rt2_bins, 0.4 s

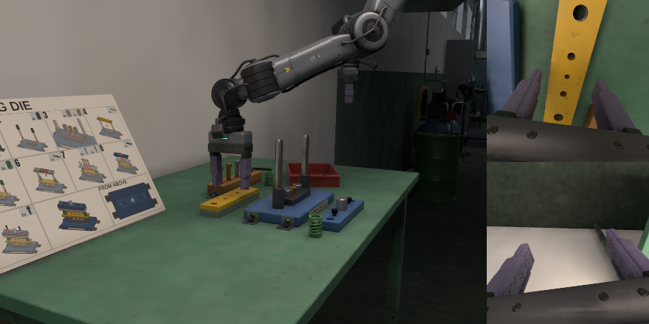R 245 -306 1067, 0 0 -100, 0 100 0, 94. L 465 553 909, -1 0 -100, 98 -21 -1, 66. Base. Camera 139 1605 1160, 27 -95 -18, -96 -27 0

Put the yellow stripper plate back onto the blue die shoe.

0 128 128 128 128 128 128 0 128 128 107 128 127 128 77 128 128 128
